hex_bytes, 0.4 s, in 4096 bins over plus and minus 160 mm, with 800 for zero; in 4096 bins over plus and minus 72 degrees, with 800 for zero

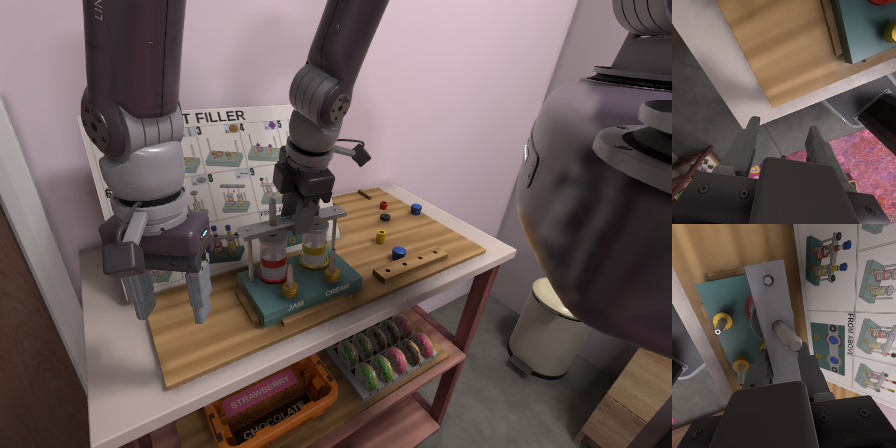R -51 289 524, -16 96 24, -53 -29 80, 34. L -176 305 316, -1 100 0, 100 1 -2, 57. Base. Camera 438, 3 49 87, 100 -7 0

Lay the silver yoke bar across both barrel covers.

7FB7D786A8038007F2BFA800800800800800800649800800800
